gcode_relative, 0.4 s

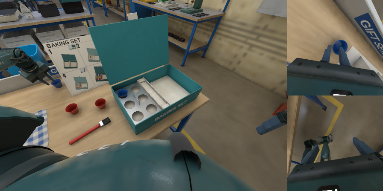R 321 -329 204, 1 0 -100, 0 -100 0, 110. L 422 716 65, 25 14 -96, 95 -25 21, 25. Base. Head 16 49. Camera 105 22 500, 63 18 -75, 28 -96 0

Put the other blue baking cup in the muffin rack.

T2 G91 G1 X0.4 Y1.0 Z-1.6 A-0.2 B0.1 C-0.1 S24.6
